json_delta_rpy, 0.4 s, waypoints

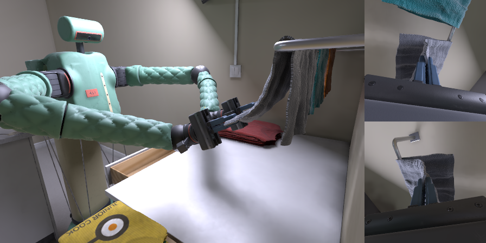R 989 -250 1130, 88 -16 44, 44 -8 -90, 4. L 1022 -57 1132, 88 -16 44, -44 8 90, 3. Base. Camera 1134 -758 1285, -48 83 -29, 87 49 -4

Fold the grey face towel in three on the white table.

{"right": {"position": {"x": -57.9, "y": 10.9, "z": 46.1}, "rotation": {"roll": 1.4, "pitch": 7.7, "yaw": 0.0}, "grip": 0.05}, "left": {"position": {"x": -57.2, "y": 10.7, "z": 45.1}, "rotation": {"roll": 1.2, "pitch": 7.8, "yaw": 0.1}, "grip": 0.00}}
